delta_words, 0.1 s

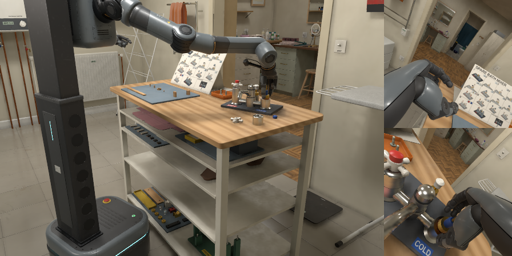R 338 355 1457, -1 100 -1, 46 1 89, 49, tips 17 14 124, 27 79 124, 6 80 125, -13 40 67. L -422 179 2137, 82 38 -42, -46 0 -89, 19, tips 17 -22 124, 26 -71 125, 6 -44 75, -13 -40 67. Base. Camera 1288, 0 34 94, 100 1 0

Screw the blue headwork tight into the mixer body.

R down 1 near 1 cw 1 close 13t500509500i499492500m500492500r500500499 L right 0 close 1t500501500i500499500m500500500r500500500 B500500500
